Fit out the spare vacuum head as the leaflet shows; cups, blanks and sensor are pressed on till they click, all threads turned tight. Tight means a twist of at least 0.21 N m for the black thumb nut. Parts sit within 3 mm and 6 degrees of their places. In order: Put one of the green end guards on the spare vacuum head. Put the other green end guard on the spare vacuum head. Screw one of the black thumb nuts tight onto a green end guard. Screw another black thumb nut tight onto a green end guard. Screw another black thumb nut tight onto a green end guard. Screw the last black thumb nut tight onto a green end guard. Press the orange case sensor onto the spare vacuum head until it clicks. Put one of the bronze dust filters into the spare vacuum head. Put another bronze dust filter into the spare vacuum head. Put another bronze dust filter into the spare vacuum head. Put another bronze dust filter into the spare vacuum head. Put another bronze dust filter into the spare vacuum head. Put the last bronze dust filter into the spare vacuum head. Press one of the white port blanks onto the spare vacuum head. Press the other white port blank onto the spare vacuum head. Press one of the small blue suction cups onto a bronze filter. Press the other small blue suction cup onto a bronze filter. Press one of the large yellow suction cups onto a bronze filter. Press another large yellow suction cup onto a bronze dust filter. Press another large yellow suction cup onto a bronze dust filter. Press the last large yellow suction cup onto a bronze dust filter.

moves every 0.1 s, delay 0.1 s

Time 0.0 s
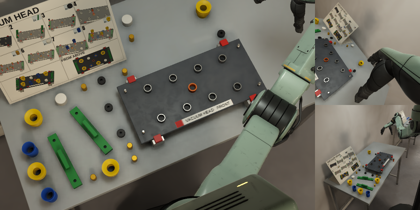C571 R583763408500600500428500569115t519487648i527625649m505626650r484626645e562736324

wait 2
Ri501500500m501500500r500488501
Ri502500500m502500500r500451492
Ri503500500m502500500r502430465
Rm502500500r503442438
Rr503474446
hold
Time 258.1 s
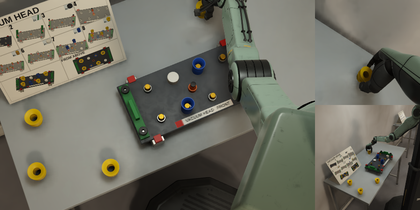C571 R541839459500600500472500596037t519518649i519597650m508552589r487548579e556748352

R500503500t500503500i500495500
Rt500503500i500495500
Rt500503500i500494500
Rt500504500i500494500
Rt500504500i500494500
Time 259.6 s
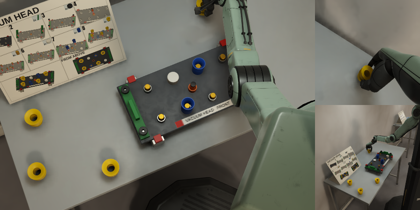C571 R541832457500600500472500596026t519524648i520587650m508552579r487549571e557754346

R505475483m500501497r500501497
R506477478
R508481471
R510483465m500501499r500502499
R511485458
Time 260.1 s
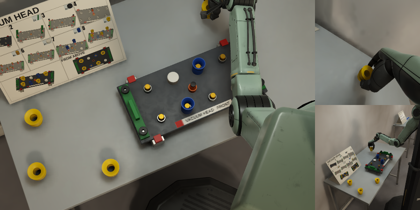C571 R545820443500600501472499596027t519524648i520587650m508554576r487551568e558764329

R513489452
R515493449
R514496449
R513499452
R512502458499500500500
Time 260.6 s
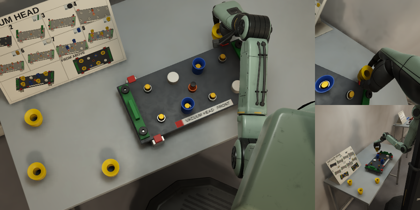C571 R552815416500600501472499596027t519524648i520587650m508554576r487552568e560773304

R508506470
R505509482
R502507492
hold
hold
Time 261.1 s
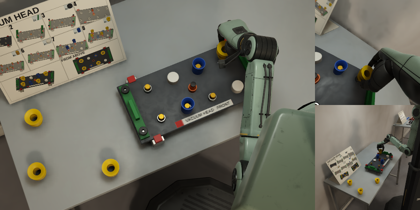C571 R554818407500600501472499596027t519524648i520587650m508554576r487552568e560774294

hold
R501501500
R501504500
R500506500
R500508500
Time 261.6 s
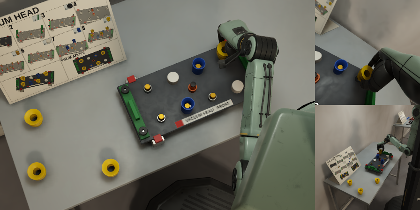C571 R554820407500600500472500596027t519524648i520587650m508554576r487552568e560774295

R500508499
R500507499
R500507500
R500507500
R500508500
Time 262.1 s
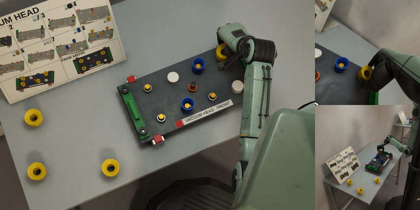C571 R554824407500600500472500596027t519524648i520587650m508554576r487552568e559774294

R500509500
R500511500
R500512500
R500512500
R500515500
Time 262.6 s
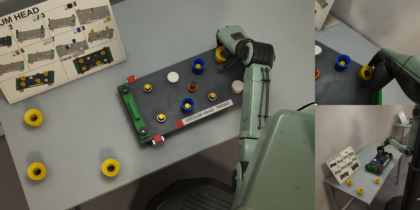C571 R554828407500600501472499596027t519524648i520586650m508554576r487552568e559774294

R500515500
R500513500
R500507500
R500500499
R500498500
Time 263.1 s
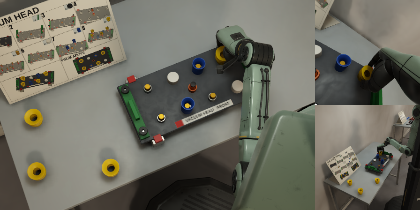C571 R554828407500600500472500596028t519523648i520586650m508554576r487552568e559774294

R500496500
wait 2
R500497500t502522496i503479495
R500498500t501507499i501493499
Rt500499500i500501500
hold
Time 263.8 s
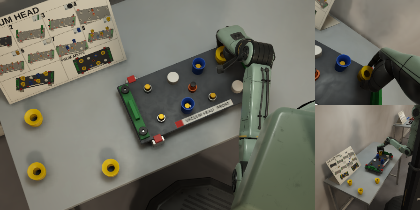C571 R554827407500600500472500596030t519522649i520587650m508554576r487552568e559774294

Ri500501500
Rt500500499
R500499500t500498500i500502500
R500496500t500494500i500507500m500499504r500498503
R496487498t500491500i500510500m500498508r500497507
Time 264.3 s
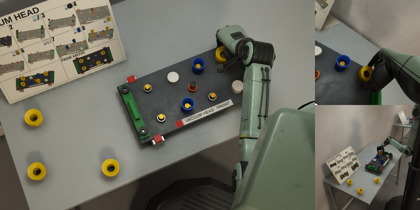C571 R554826407500600500472500596035t519519649i520591650m508554577r487552568e559774294

R490479496500498500500t500490500i500511500m500498509r500497508
R476478491499496500500i500508500m500500507r500499507
R463481487499495500500m500500506r500500505
R454487484500495500500t500499500r500500503
R450492483500494501500
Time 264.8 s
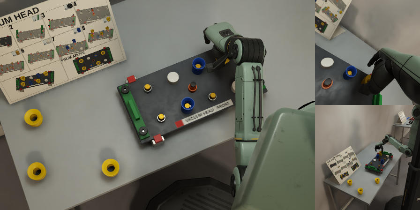C571 R539816402501600500466500594050t519509649i520603650m508552589r487549579e558774291

R449497483499494501500
R449499483499494501500r500500501
R449500483500494501500
R449500483500495501500
R449500482500495501500
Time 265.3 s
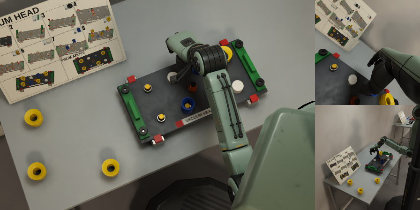C571 R510815393500600500456500590050t519509649i520603650m508552589r487549580e557774289

R449500482500494501500
R449500483500494501500
R449500483500494501500
R449500483499494501500
R449499483499494501500
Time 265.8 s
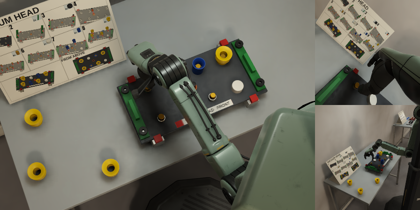C571 R482815384500600500447500584050t519509649i520603650m508552589r487549580e552774293

R449500483500494501500
R449500483500494501500
R450500483500495501500
R450500483500495501500
R449499483500494501500
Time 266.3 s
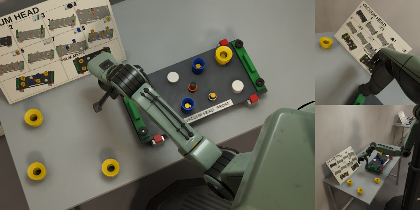C571 R453815374500600500438500579050t519509649i520603650m508552589r487549580e541772299

R449499482500494501500
R449501482499494501500
R449502483499495501500
R450503483500495501500
R450506483500494501500
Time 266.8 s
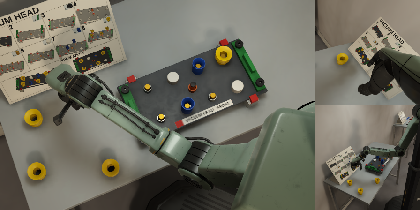C571 R425816365500600500430500572050t519509649i520603650m508552589r487549580e524766304

R451511484500494501500
R453515485500495501500
R462521487500495501500
R472525490500496501500
R485524495500497501500
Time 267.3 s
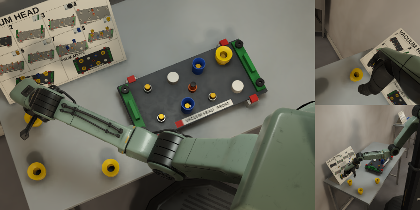C571 R402826357501600499423501564050t519509649i520603650m508552589r487549580e506757307

R494518499
R500510501
R501503501500499501500
R501501501
hold
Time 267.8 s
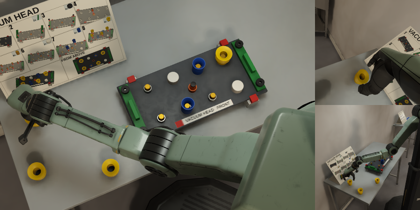C571 R400831357500600499422500563050t519509649i520603650m508552589r487549580e504755308

R501501500t500503500i499499500
R501505500t500506500i499495500
R500509501i500495500
R500512501t500505500i500496500
R500513500t500504500i500495500
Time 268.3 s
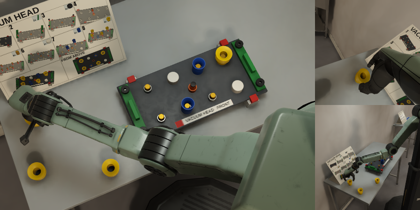C571 R400835357500600499422500562041t519515649i519598650m508552589r487549580e503754309

R500512500t500504500i500495500
R500510500t500504500i500495500
R500508500t500504500i500495500
R501505500t500504500i500495500
R500502500t500504500i500494500
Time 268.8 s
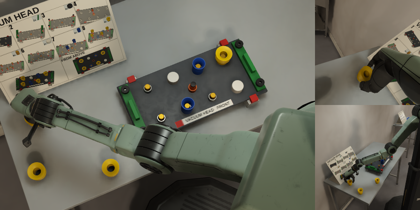C571 R400840357500600499422500563032t519520649i519590650m508552589r487549580e501752310

Rt500504500i500494500
Rt500499500i500499500
Rt501510499i501490498m500500499r500500498
Rt502521496i503480495m500500496r500500496
Rt503529493i505473492
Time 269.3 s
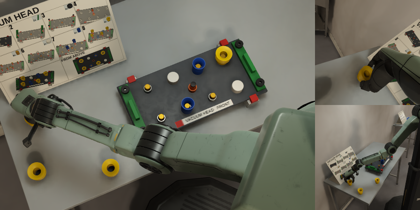C571 R400840357500600500422500563027t519523649i519586650m508552587r487549578e500752310

Ri504474493m500500496r500500496
Rt503528493i504472492m500500496r500500497
Rm500500496r500500497
Rm500500496r500501497
R501498500
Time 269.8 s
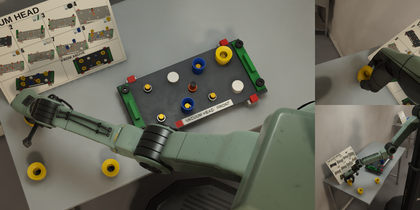C571 R400840357500600500422500563026t520524648i520586650m508552581r487549572e500752310

R501488500m500500496r500501497
R504478501
R511472503m500501497r500501497
R517470504
R523471506
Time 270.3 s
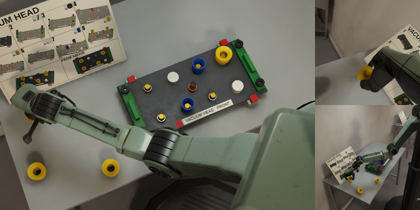C571 R404828358500600500422500563027t520524648i520586650m508553576r487551568e509758307

R531474508500500500500
R538477510
R544480512500500499500
R548484513
R550488513
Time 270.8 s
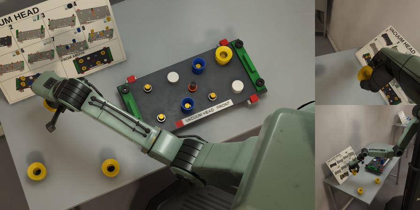C571 R426816364499600501422499563027t520524648i520586650m508553576r487551568e526767304

R550491514
R550494514
R551495514
R551497514
R551498514
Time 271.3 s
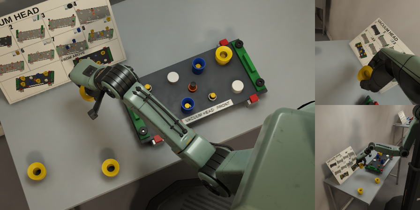C571 R454812371499600500422499563027t520524648i520586650m508553576r487551568e543772298

R551499514
R551500514
R550501514
R548503513
R544507512
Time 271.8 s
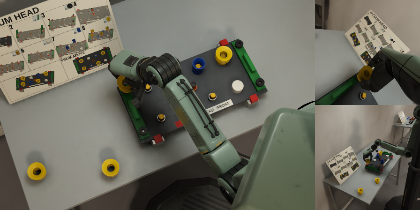C571 R481812378499600500422499563027t520524648i520586650m508553576r487551568e554774292

R536511509
R522513506
R510514503
R503508501
hold
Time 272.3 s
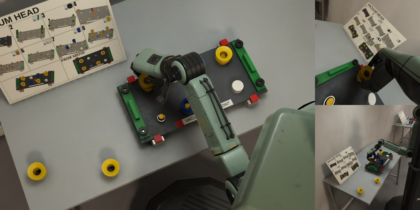C571 R492818380500600500422500563027t520524648i520586650m508553576r487551568e556774289

hold
R500500500
hold
R500502501
R500504501
R500506500
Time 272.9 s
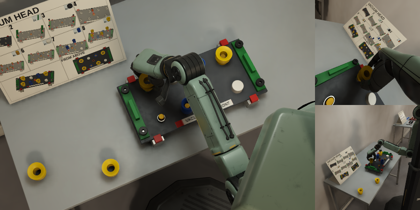C571 R492819381500600500422500563027t520524648i520586650m508553576r487551568e556774289

R500508499
R500508499
R500507500
R500507500
R500507500
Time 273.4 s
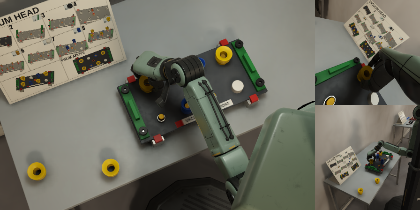C571 R492823380500600500422500563027t520524648i520586650m508553576r487551568e556774288

R500508500
R500509500
R500511500
R500512500
R501513500
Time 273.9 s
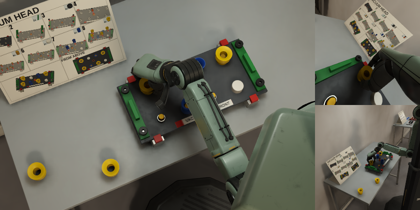C571 R492827381500600500422500563027t520523648i520585649m508553576r487551568e557774288

R501515500i504474493m500501500r500501499
R500515500
R501512500
R501505500
R501500500
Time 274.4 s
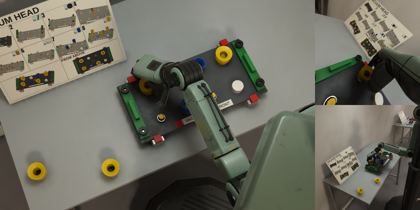C571 R492828381500600501422499563028t520523648i520585649m508554576r487552567e557774288

R501498500
R501496499
hold
Ri504472492
hold
